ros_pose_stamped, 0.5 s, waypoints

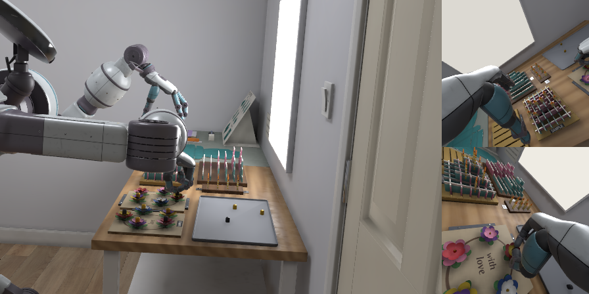R 600 273 39, 0 0 -100, 70 71 0, 0, tips 25 44 133, 27 70 136, 9 55 79. L 501 623 242, 0 0 -100, -100 0 0, 119, tips 21 14 152, 30 -130 154, 6 -130 154. Camera 742 -1548 538, -1 98 -18, 100 2 7
right_pose: {position: {x: 0.6002, y: 0.2732, z: 0.0390}, orientation: {x: -0.378, y: -0.926, z: -0.001, w: 0.002}}
right_gripper: {position: 0.0000}
right_thumb: {thumb_x: 0.0245, thumb_y: 0.0436, thumb_z: 0.1333}
right_index: {index_x: 0.0271, index_y: 0.0704, index_z: 0.1356}
right_middle: {middle_x: 0.0087, middle_y: 0.0549, middle_z: 0.0788}
left_pose: {position: {x: 0.5008, y: 0.6228, z: 0.2420}, orientation: {x: 0.707, y: -0.707, z: 0.000, w: 0.000}}
left_gripper: {position: 0.1190}
left_thumb: {thumb_x: 0.0214, thumb_y: 0.0135, thumb_z: 0.1519}
left_index: {index_x: 0.0299, index_y: -0.1296, index_z: 0.1536}
left_middle: {middle_x: 0.0058, middle_y: -0.1301, middle_z: 0.1545}

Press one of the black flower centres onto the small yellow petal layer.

right_pose: {position: {x: 0.5998, y: 0.2733, z: 0.0352}, orientation: {x: -0.378, y: -0.926, z: -0.001, w: 0.002}}
right_thumb: {thumb_x: 0.0246, thumb_y: 0.0526, thumb_z: 0.1293}
right_index: {index_x: 0.0291, index_y: 0.0609, index_z: 0.1306}
right_middle: {middle_x: 0.0087, middle_y: 0.0559, middle_z: 0.0788}
left_pose: {position: {x: 0.5010, y: 0.6227, z: 0.2420}, orientation: {x: 0.707, y: -0.707, z: 0.000, w: 0.000}}
